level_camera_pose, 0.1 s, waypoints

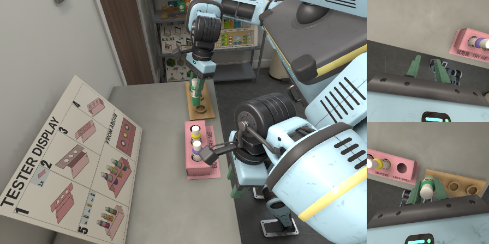R 1 461 624, -22 97 -12, -47 0 88, 31. L 77 453 248, -15 99 0, -2 0 100, 36. Base. Camera 594, -6 70 71, 100 9 0
R500615406478597488453500588031 L519613312485599500498500600036 B500500500

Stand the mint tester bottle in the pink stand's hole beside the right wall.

R498614383478597487450500587024
